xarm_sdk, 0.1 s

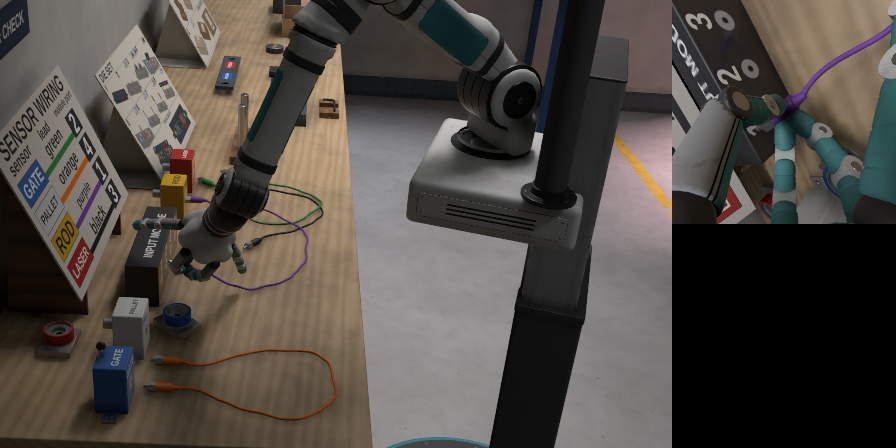R 544 263 75, 53 -28 -80, -17 89 -43, 8, tips 0 -11 146, 102 -33 139, 7 10 146, -7 11 145, -105 -34 136. Base. Camera -67 1551 902, 23 -86 -46, -96 -29 7
arm.set_servo_cartesian([544.2, 262.8, 75.2, -152.0, 24.8, -156.8])
arm.set_gripper_position(46)
arm.move_thumb(0.0, -11.5, 145.6)
arm.move_index(101.5, -32.6, 138.5)
arm.move_middle(6.7, 9.8, 145.8)
arm.move_ring(-7.1, 11.4, 145.4)
arm.move_little(-105.3, -34.1, 135.5)
base.move(0.0, 0.0, 0.0)

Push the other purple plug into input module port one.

arm.set_servo_cartesian([548.2, 262.5, 46.1, -152.0, 25.2, -156.5])
arm.set_gripper_position(0)
arm.move_thumb(0.0, 1.5, 138.6)
arm.move_index(100.5, -32.6, 138.5)
arm.move_middle(-0.3, -2.2, 137.8)
arm.move_ring(-1.1, 0.3, 138.4)
arm.move_little(-100.3, -32.1, 139.5)
base.move(-0.1, 0.0, 0.0)
